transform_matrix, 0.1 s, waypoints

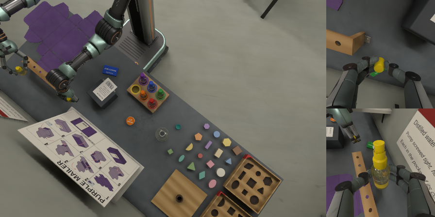R 698 -30 223, 39 58 -71, 92 -30 25, 30, tips 0 -24 145, 12 23 146, -12 24 146. L 663 206 106, 22 -1 -97, -26 96 -7, 10, tips 0 14 144, 12 -12 146, -12 -15 146. Base. Camera 554 746 1303, -13 -10 -99, -63 78 0
right matrix: 0.067 0.920 0.387 0.698 0.753 -0.301 0.585 -0.030 0.655 0.252 -0.713 0.223; gripper: 0.030; thumb: 0.000 -0.024 0.145; index: 0.012 0.023 0.146; middle: -0.012 0.024 0.146
left matrix: -0.939 -0.261 0.223 0.663 -0.269 0.963 -0.007 0.206 -0.213 -0.067 -0.975 0.106; gripper: 0.010; thumb: 0.000 0.014 0.144; index: 0.012 -0.012 0.146; middle: -0.012 -0.015 0.146
base: 0.000 0.000 0.000

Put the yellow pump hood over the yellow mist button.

right matrix: 0.066 0.922 0.382 0.698 0.757 -0.295 0.582 -0.029 0.650 0.251 -0.718 0.224; gripper: 0.016; thumb: 0.000 0.007 0.131; index: 0.012 0.001 0.138; middle: -0.012 -0.001 0.137
left matrix: -0.964 -0.096 0.246 0.667 -0.121 0.989 -0.086 0.190 -0.235 -0.113 -0.965 0.132; gripper: 0.000; thumb: 0.000 -0.012 0.131; index: 0.012 0.009 0.136; middle: -0.012 0.011 0.132
